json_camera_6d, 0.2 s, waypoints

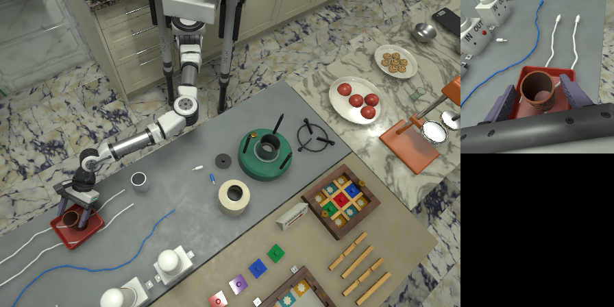R -545 221 957, -41 89 21, -90 -43 10, 75. Base. Camera 1104, 10 -43 -90
{"arm": {"position": [-0.545, 0.221, 0.957], "rotation": [-0.182, 0.146, -0.972, -0.896, -0.433, 0.102], "gripper": 0.075}, "base": [0.000, 0.000, 0.000]}

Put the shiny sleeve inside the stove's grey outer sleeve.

{"arm": {"position": [-0.540, 0.200, 0.912], "rotation": [-0.175, 0.150, -0.973, -0.901, -0.422, 0.098], "gripper": 0.075}, "base": [0.000, 0.000, -0.001]}
